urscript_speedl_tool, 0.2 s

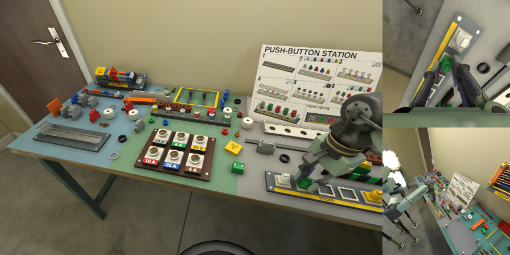R 330 435 243, -1 100 0, -30 0 96, 26. Base. Camera 483, 0 69 73, 100 0 0

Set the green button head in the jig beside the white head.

speedl(in_tool([0.000, 0.000, -0.003, 0.00, 0.00, 0.00]), a=5)
rq_move(192)
set_base([0.000, 0.000, 0.00])
